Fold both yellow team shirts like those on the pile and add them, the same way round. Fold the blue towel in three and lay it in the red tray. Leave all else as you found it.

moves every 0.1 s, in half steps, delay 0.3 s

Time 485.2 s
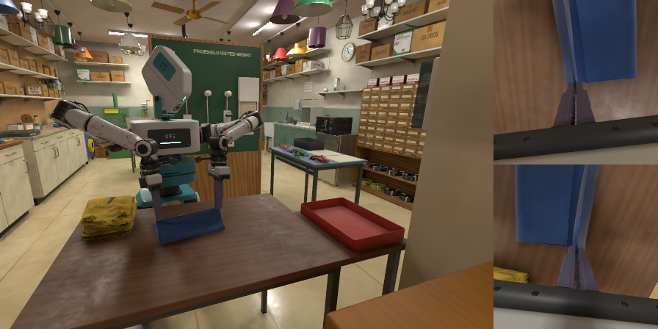C514 R422602461512599493547489412004e345507471 L474602488500599487453512588004e512516559

R482502532493500495500e481492506 L483504534495500496500
R484506532495500496500e487490506 L484506532494500498500
R484512530496500499500 L484512530494500498500
R482516530496500499500 L484518530497500497500
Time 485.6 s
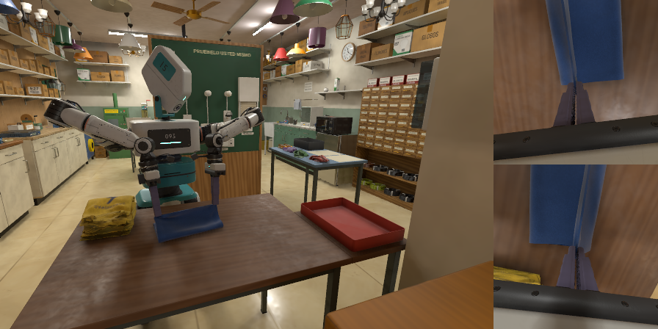C514 R418602469515598488546483413004e339506472 L470602496502598482454517587004e514513563

R485520529496500499500e495512496 L485520529497500497500
R486522527496500499500e493524491 L486520527496500499500
R487522523494500498500e495520492 L487522523494500498500
R488522521494500498500e500512494 L490522522495500496500
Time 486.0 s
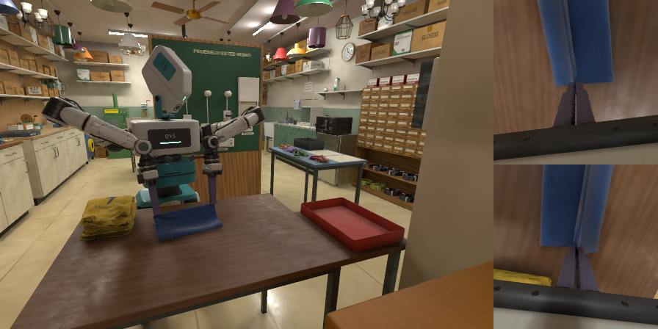C514 R415605475516598485546479414004e338506472 L466605502504598478454521586004e514513565

R489522519496500499500e506506496 L490522520
R489524519498500499500e508506496 L490524520498500499500
R490526520498500499500e507512494 L491526518496500499500
R492524516496500499500e504522491 L492524516
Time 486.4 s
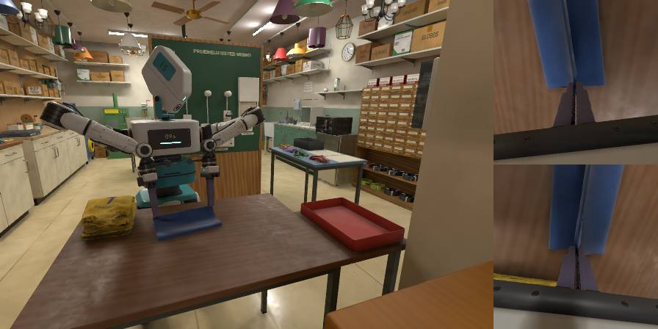C514 R412610479518597482545475414004e337509471 L464609507506597475454525585004e515513565

R493518512496500499500e498526489 L493518512498502499500
R495512507e495524490 L495512509498502499500
R499506504498500499500 L499506504
hold
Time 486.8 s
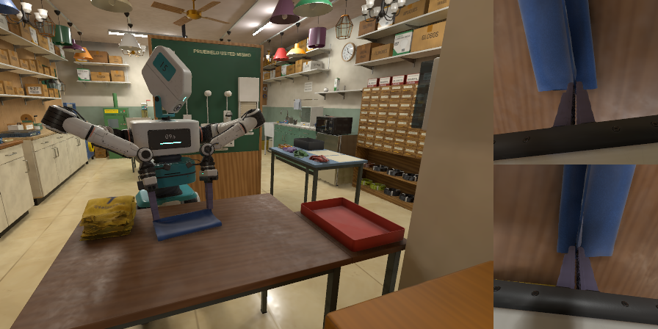C514 R410615483519596479545473415004e339513469 L462615511506596473455527585004e515516563

hold
hold
R497504501 L499502502
R497506503 L499506504
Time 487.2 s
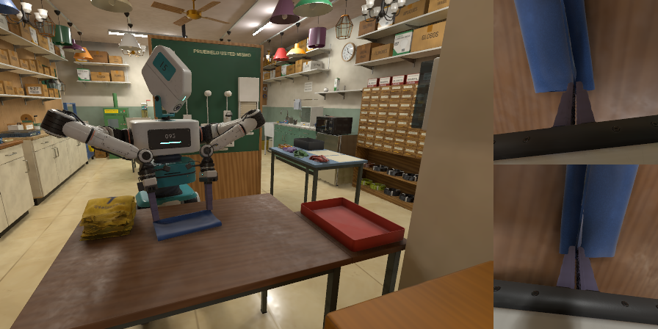C514 R410616484519596479545472415004e339515468 L461616511507596473455527585004e515516563

R498508506 L498510506
R497510507 L495510507
R497510507 L495508507
R497508507500500500504 L495508507501498498504
R495506507502500501500 L495506507502498501500
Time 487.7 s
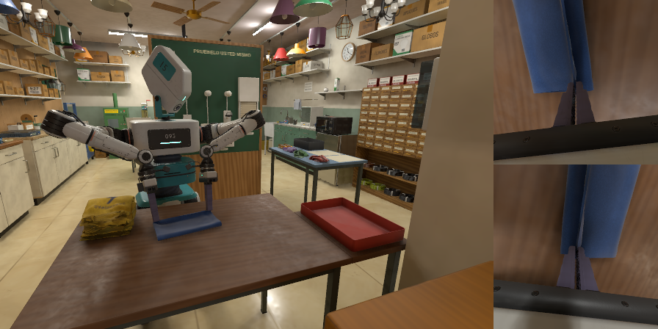C514 R410617485519596479545472415004e339516468 L461617512507596473455527585004e515518562

R495504507506500502508 L495502507504500501508
R497502507506500502500 L497500507506500502500
R497500507506500502510 L498502506505500504506
R495500507505500504500 L495502507505500504500
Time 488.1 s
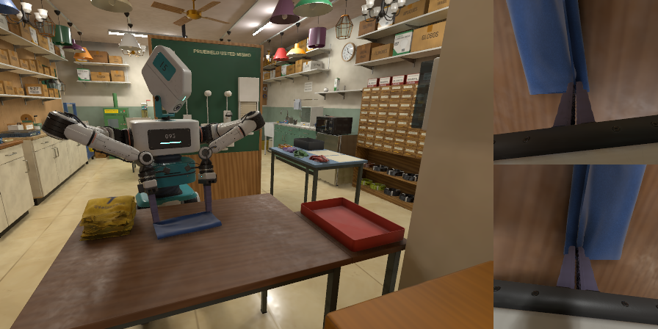C514 R409619486519596480545473415004e339517467 L460619514507596474455527585010e514518561

R495500507505500504500 L495500509506500502500
R494502511506500502500 L495500509506500502500
R493500512506500502504 L496500511506500502504
R493500514 L494500515
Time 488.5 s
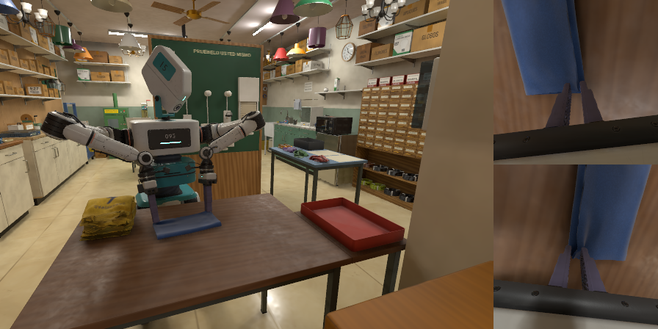C514 R408619488517597483546477414018e339517467 L459619515505597477454523586018e515518562

R493500514503500503500 L492500516503500503500
R492500516503500503500 L492500516503500503500
R493500514504500501504 L493502514506500502504
R493500512506500502500 L493500512
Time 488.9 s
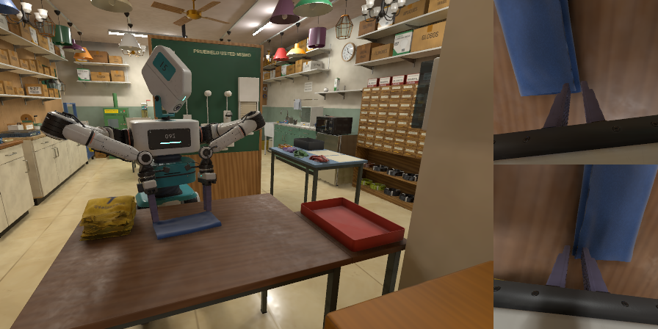C514 R407619490515598487546481413022e339517467 L458619517503598480454519587022e515518562

R497500507 L495500509504500501503
R501498503 L497498501
R505494498500500500505 L498494493499500502500
R509490493 L498488489
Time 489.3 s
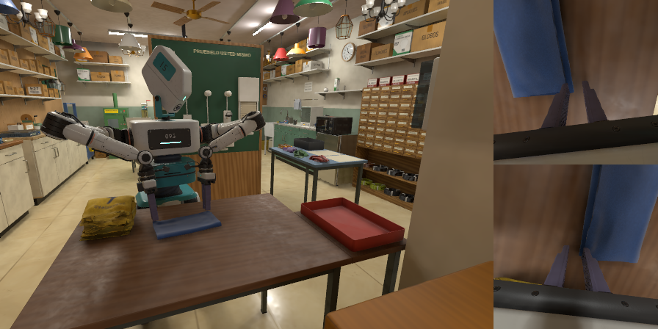C514 R405619494513599490546485413026e339517467 L456619521502599484454515587029e515518562

R512486492499500497503 L499486485498500499505
R512484492e498486506 L500484483e496486499
R512482490499500497503 L500482483497500501503e495484502
R514482490 L502484484
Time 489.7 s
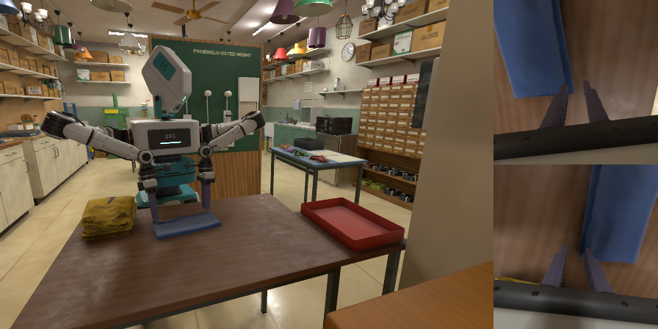C514 R406618493513599490546485413034e339516468 L456617519501599484453515587034e515517562

R514484492 L502486484498500499503
R510490491499500497500 L500488487498500499500
R507494494 L501492492498502499500
R503496497
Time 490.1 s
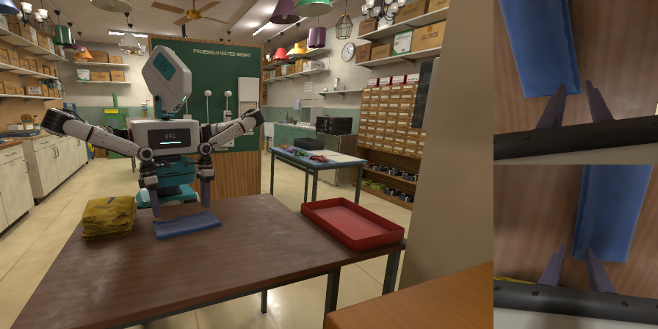C514 R409614491515598489546484413037e339514469 L456614516501598482453516587040e514515562

R503498499500500500503
R500500500
hold
hold
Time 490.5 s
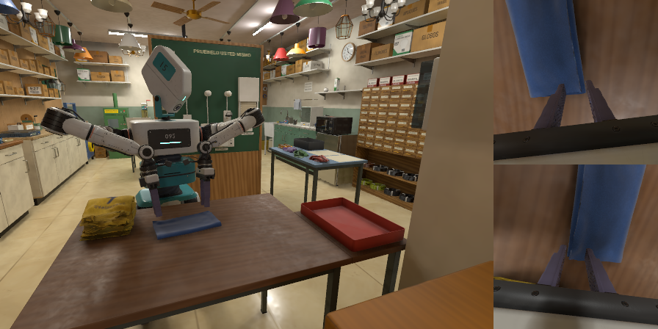C514 R411612490516598489546483413037e338513469 L456612514501598481454517587040e514514562

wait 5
R502500501
hold
hold
hold
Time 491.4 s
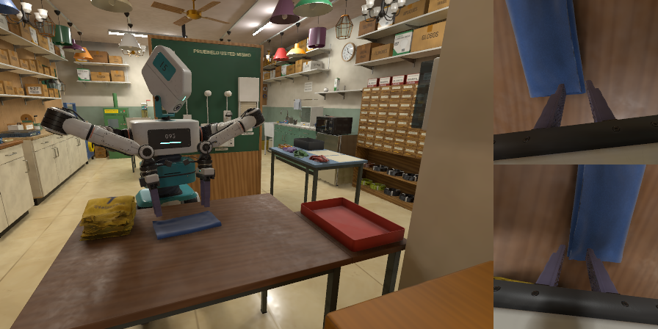C514 R410613490516598489546483413040e339513469 L456613514501598481454517587040e514514562

R500504500 L500504500
R500510500 L501510498
R501518498498500499500 L501516498498500499500
R499522497 L499522497
R501526498 L499528497
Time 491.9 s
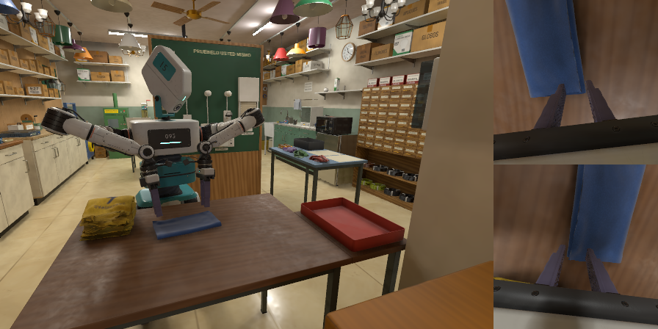C514 R411613490516598489546483413040e339514468 L456613514501598481454517587040e514515562

R501528496 L501530496
R501528498 L503528497
R501524498 L501524498
R501520498 L500518500
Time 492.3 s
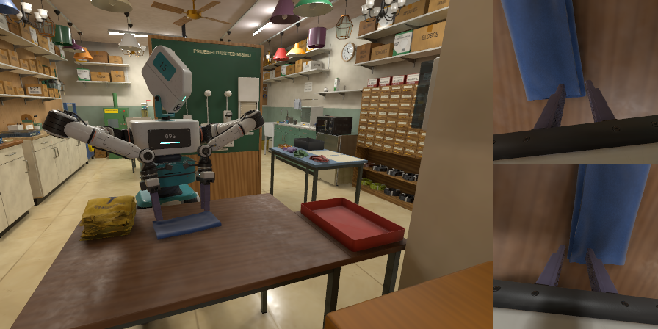C514 R411618489516598488546482413040e341517467 L456618514501598480454518587040e513519560

R501512498 L501512498
R500506500
hold
hold
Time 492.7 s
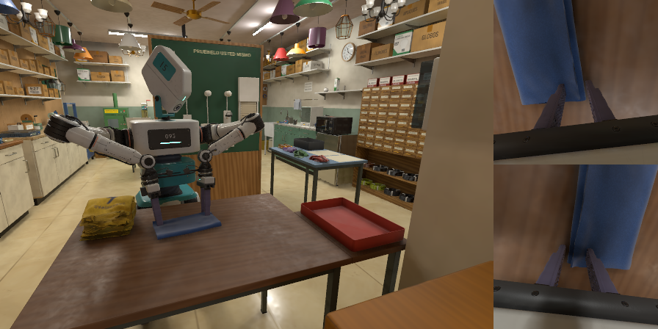C514 R411623489516598488546482413040e342520466 L456623513501598480454518587040e513521558

R501504498498498499497 L501504498498500499497
R501504496496498499493 L501504496496500499493
R502504494496500499500 L502504494496500499500
R503504493496500499488e504496501 L503504493496500499488
R504506491497500497500 L504504491494500498500
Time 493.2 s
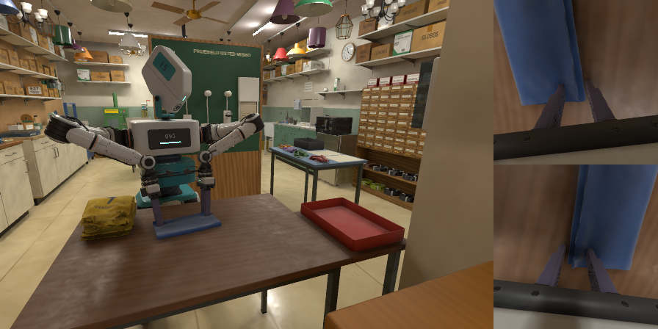C514 R411623489517598487546481413040e342520466 L456623513502598480454519587040e513521558

R502504494497500497492 L504504495496500499493
R502504494496500499500 L504504495496500499500
R501504496496500499497 L503504497496500499496
R502504494494500498500 L504504495497500497500
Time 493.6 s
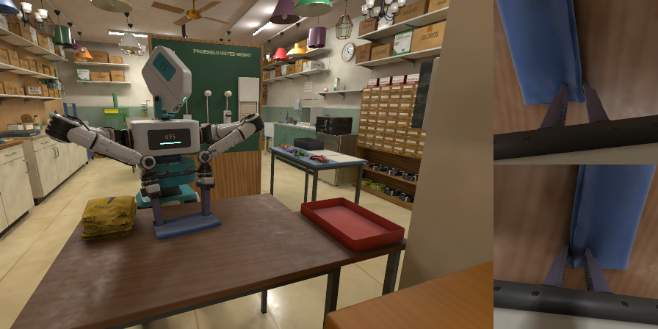C514 R412623488519597485546478414022e342520466 L457623512503597476455523586022e513522558

R502504494494500498495 L504504495497500497495
R502504494496502499500 L504502495495500496500e496496494
R501504496496500499495 L503504497494500498495e497498497
R502504494494500498500 L504504495494500498500
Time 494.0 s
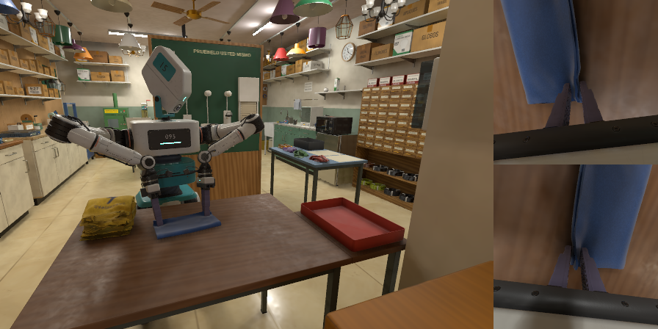C514 R412623487520596481546473415015e343520466 L457623511505596473455526586015e513522558

R501504496494500498497 L504504495495500496497
R500504496 L504504495
R500504494500500500497 L503504497
hold
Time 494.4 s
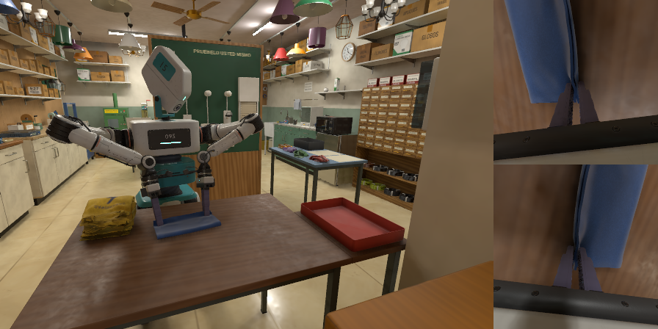C514 R413623487522595477545470416008e344520466 L458623510506595469456530584009e513521557

L505504498500498500495
R500504494 L506504496500498500495
L503504497
R500502496
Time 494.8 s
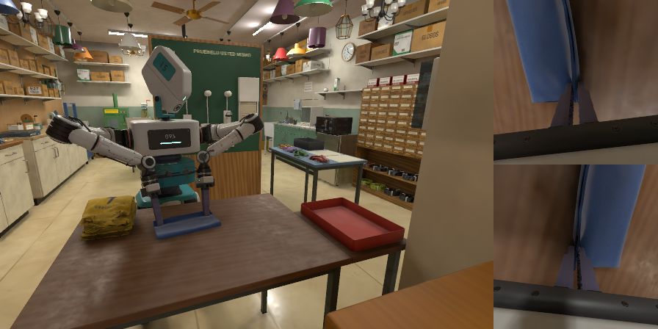C514 R413623486522595477545469416007e344520466 L458623510507595468456531584009e512521557

R500500496 L503502499
hold
R499500497 L503502499
hold
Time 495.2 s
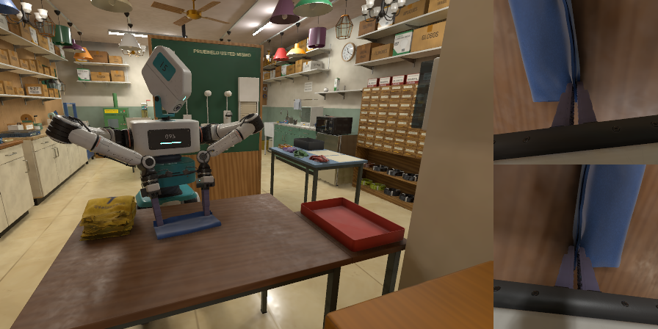C514 R413623486522595477545469416007e343520466 L458622509507595468455532584007e513521557

hold
hold
R501496498502500501500 L503498499504500501500
R501490496504500501500 L503492497506500502500
R503482493506500502500 L506484496506500502500
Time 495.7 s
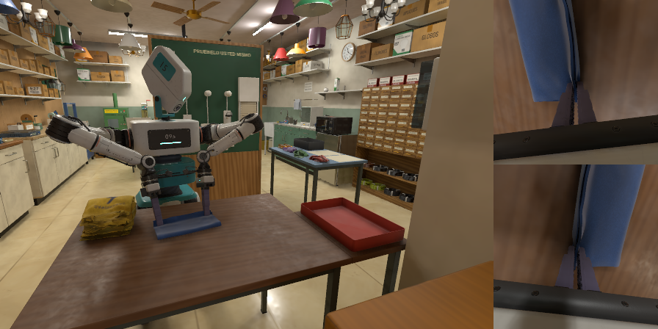C514 R413622485522595477545469416007e343520466 L458622509507595468455532584007e513521557

R505476491505500504500 L507476494506500502500
R505468491503500503500 L506468489506500502500
R506462489504500501500e489470511 L507464488504500501500
R507460488506500502500e488472510 L507460488504500501500
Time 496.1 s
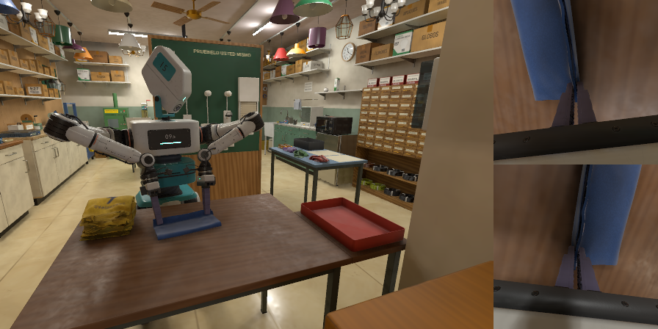C514 R413619484521596480545472415007e342519467 L459619508506596472455528585007e513519559

R507460488505500504500 L507458488506500502500
R505460487505500504500 L506458489506500502500
R504460489506500502500 L506460489505500504500
R504458491504500501500 L505460491
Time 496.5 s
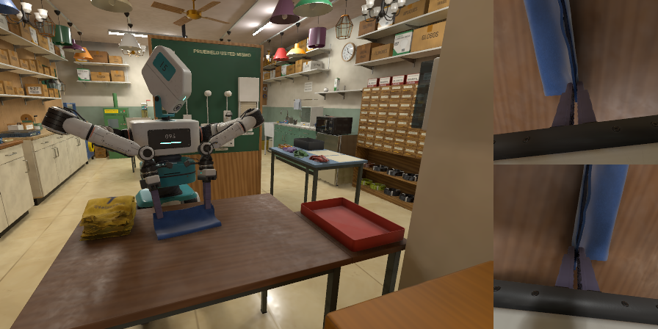C514 R415610482519597484546477414007e339512469 L460610505504597476455523586007e513514562

R505458491503500503500 L505458491504500501500e495478509
R506454489503500503500 L505454491506500502500
R506450489505500504500 L504450489506500502500
R504448489 L506448489506500502500
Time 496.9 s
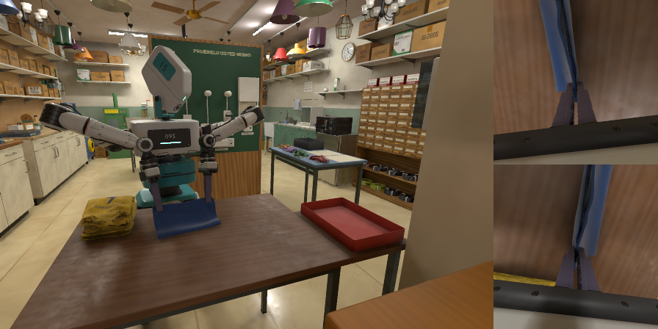C514 R416601480517598487546480414007e336509471 L461601504502598478454520587007e513510565

R504446489504500501500 L506444489
R504444489506500502500e496480511 L506442489504500501500
R505444491505500504500 L504444489506498502500
R505446491503500503500 L504448491506500502500
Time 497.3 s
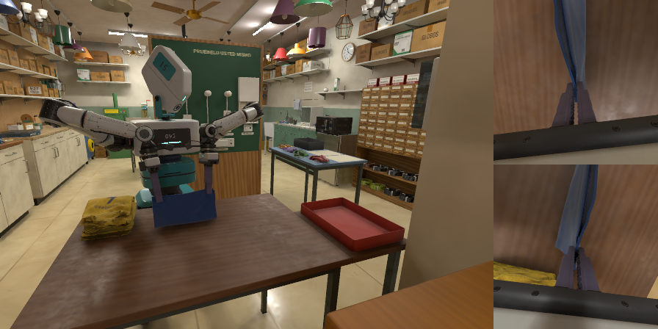C514 R417590477516598490547483413007e334506472 L463589501500598482454516587007e513507567

R504448491503500503500 L505448491504500501500e490482503
R504452491506500502500 L505452493504500501500e489482502
R505456493 L503456493506500502500e490486498
R504464495503500503500 L502464494506500502500e491490496
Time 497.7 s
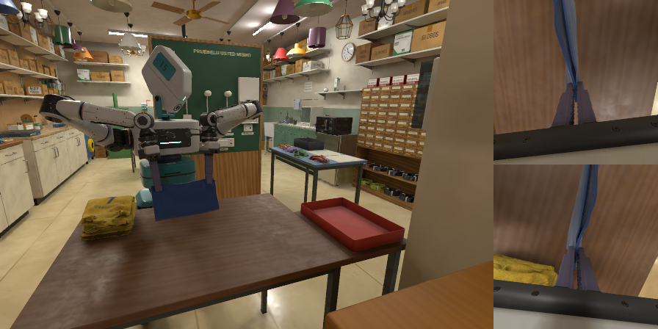C514 R418577475514599493547487413007e334502475 L464577499499599485454513588007e511503568

R501470496505500504500 L504470495506500502500
R501480496505500504500 L503480497
R501488496 L501488498504500501500
R500494500502500501500 L500494500504500501500
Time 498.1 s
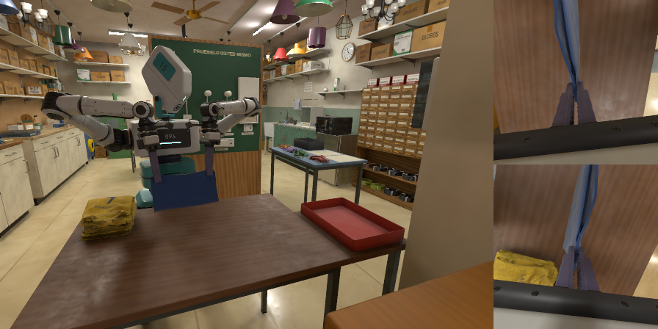C514 R419569474512599496547491412007e336500476 L464569498497599488454509588007e509501567

hold
hold
hold
hold
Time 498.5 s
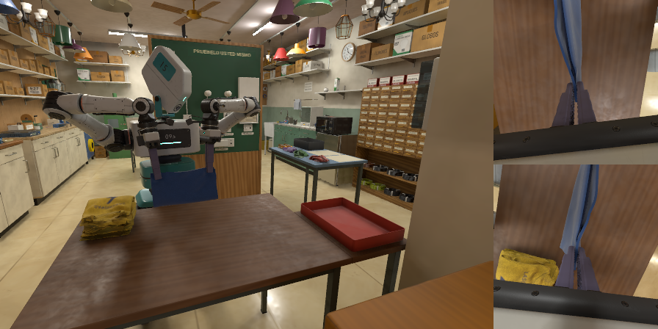C514 R419567474511599498547493412007e336500476 L464567498496599490454507588007e509501567

hold
hold
hold
B497500506
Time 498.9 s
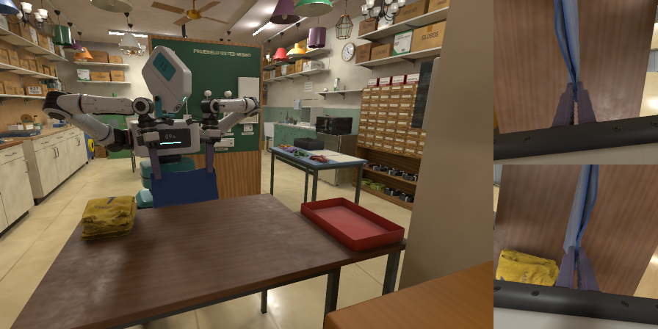C514 R419567474511599498547492412007e336500476 L464567498496599490454507588007e509501567

B491500516
B483500528
B477499539
R501498503 L500498504500498500500 B471498549
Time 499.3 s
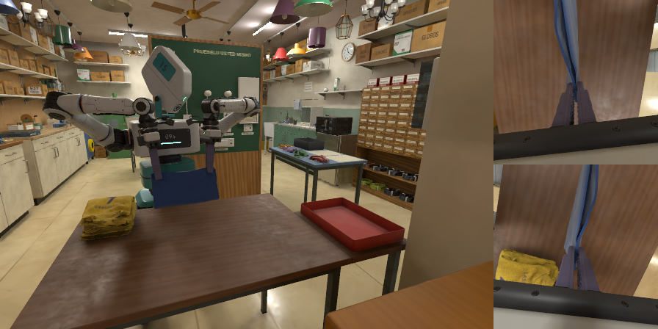C514 R421568475512599498549493413007e338500476 L465568500496599490452507587007e508501571

B466498557
B462498564
B459498571
B457497575
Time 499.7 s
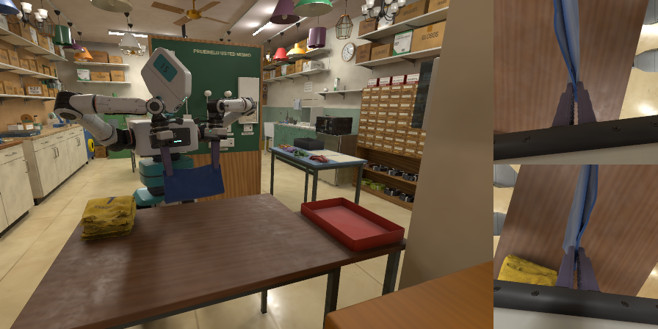C514 R429567491511599500561493421007e347500479 L469567522498599490439507579007e502501597

R500500500 B455497577
L500500500 B455497578
B456497577
R500500500 B458496573
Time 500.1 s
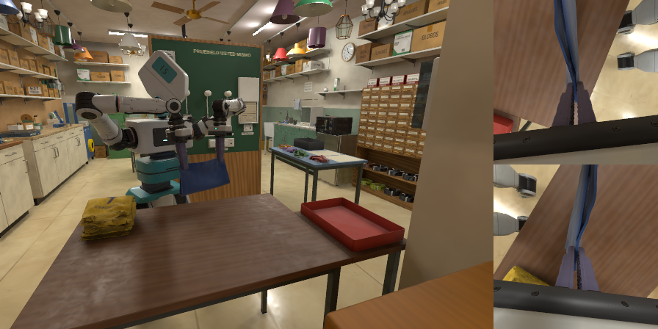C514 R437567517511599502577493436007e360500487 L470567556500599489423507564007e485501637

B460497568
B463498563
B468499555
B474499546
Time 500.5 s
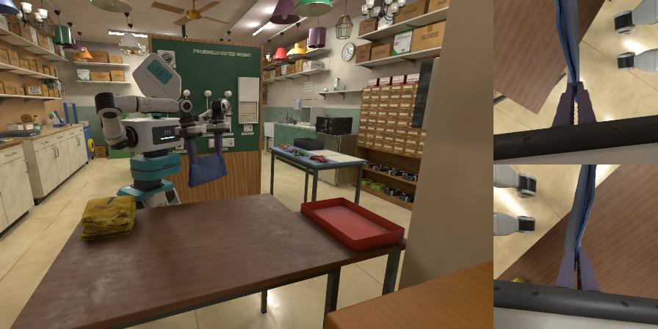C514 R440567543510599505589493455007e371500497 L463567589503599489411507545007e459501671

B480499535
R500502496 B486499524
L501500498 B492500513
L501500496 B500500507
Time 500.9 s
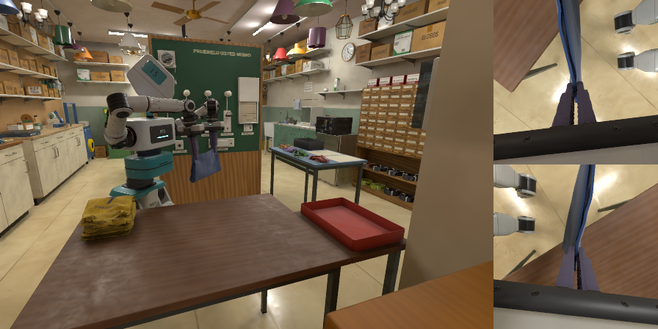C514 R438567561510599506594493468007e377500505 L454567609504599490406507532007e439501690

R501500498 B511500512
B523501525
L504502501 B534501538
B543502550
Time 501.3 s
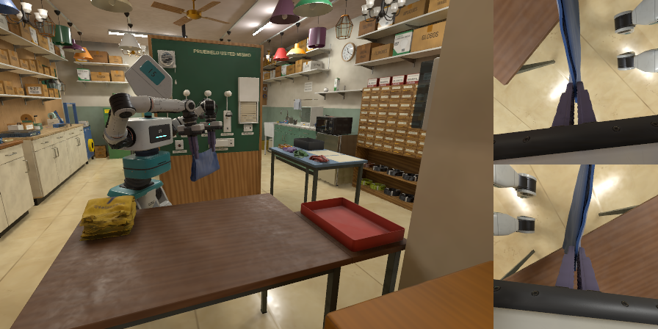C514 R439567564510599506596492472007e380500506 L454567613505599490404507529007e436501693

R502502501 L501502503 B551503560
B558504567
R503500503 B562504572
B564504575
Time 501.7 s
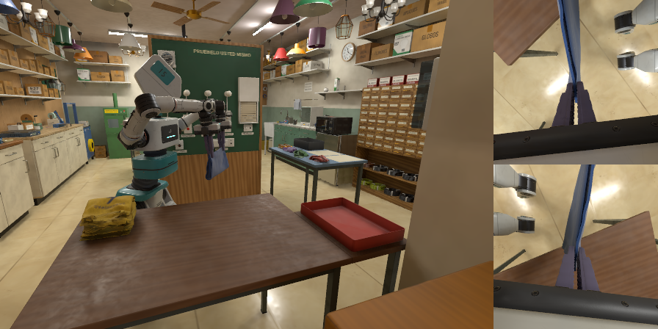C514 R460567573509599508598492483006e403500508 L469567623506599491402507517007e441501699

B565504575
L499498502 B563504572
B558504567
B552504561
